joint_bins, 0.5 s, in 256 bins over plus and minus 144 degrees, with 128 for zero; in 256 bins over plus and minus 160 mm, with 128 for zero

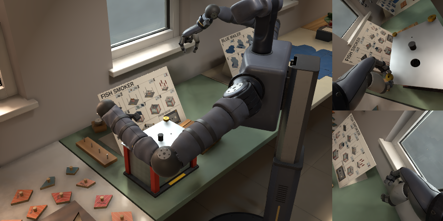R joints 86 92 -69 123 86 -71 23, 439 -381 332, 0 -1 -100, 99 17 0, 32, tips 15 23 125, 24 70 125, 6 70 125, -10 40 66, -22 39 60. L joints 56 57 -52 95 103 -78 -55, 504 245 192, -1 0 -100, -8 100 0, 18, tips 16 -32 124, 23 -66 125, 6 -64 125, -10 -42 56, -22 -42 51. Torso joints 758. Base. Camera -74 1307 1062, 30 -79 -53, -94 -35 -1

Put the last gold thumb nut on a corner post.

128 128 128 128 128 128 128 84 128 128 128 128 128 128 128 128 128 128 128 128 128 128 128 128 128 128 128 128 128 128 53 127 138 131 129 122 129 127 124 129 128 128 128 128 128 128 128 128 128 128
